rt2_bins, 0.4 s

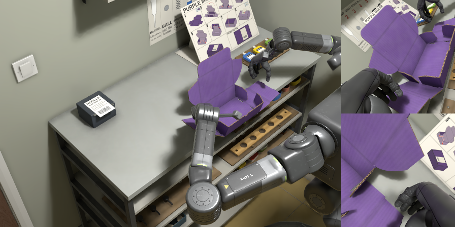R 490 -205 984, -21 -3 -98, 97 13 -21, 51, tips 15 14 124, 21 80 126, 4 80 126, -13 80 122, -27 83 110. L 412 212 1035, 13 -11 -99, -75 64 -17, 36, tips 15 -21 125, 21 -73 125, 4 -72 125, -12 -73 121, -27 -75 109. Base. Camera -369 1063 2177, 55 -48 -68, -68 -74 -3

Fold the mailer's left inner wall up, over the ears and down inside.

0 117 141 142 132 115 183 138 128 131 128 128 125 128 128 125 128 128 125 128 127 126 128 119 78 109 147 134 148 166 128 127 128 128 130 128 128 128 128 128 129 128 128 129 128 128 128 128
